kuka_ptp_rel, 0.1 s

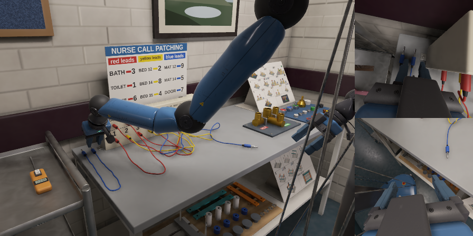R joints -24 -17 129 40 -94 -62, 284 34 882, -6 68 -73, 100 9 0, 94. L joints 78 29 68 19 -68 -35, 276 821 837, 39 40 -83, 72 -70 0, 30. Torso joints 656. Base. Camera -560 358 1269, 93 14 -35, 15 -99 0

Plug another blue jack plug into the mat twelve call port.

L: PTP_REL {A1 -0.36, A2 0.79, A3 -1.66, A4 -0.88, A5 0.13, A6 0.26}
